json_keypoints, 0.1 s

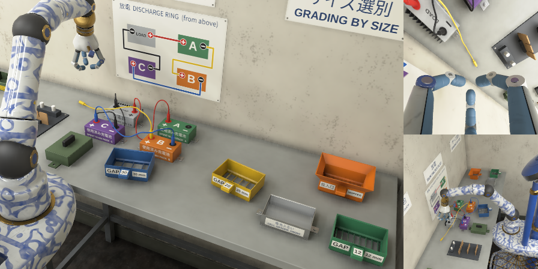R 606 168 1043, 13 15 -98, -31 95 10, 22, tips 0 -19 133, 16 9 132, -16 9 133. Base. Camera -566 -753 1690, 79 30 -54, 39 -92 6
{"arm": {"points": [590.7, 150.8, 1161.2, 612.4, 148.6, 1041.3, 599.5, 187.9, 1045.5], "thumb": [0.0, -18.9, 132.7], "index": [16.3, 9.1, 132.3], "middle": [-16.3, 9.2, 132.9]}, "base": [0.0, 0.0, 0.000]}

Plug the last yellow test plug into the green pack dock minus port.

{"arm": {"points": [605.1, 177.0, 1147.4, 627.4, 176.4, 1027.7, 604.4, 211.1, 1030.5], "thumb": [0.0, -19.0, 132.7], "index": [16.5, 9.1, 132.2], "middle": [-16.5, 9.2, 132.9]}, "base": [0.0, -0.1, 0.000]}
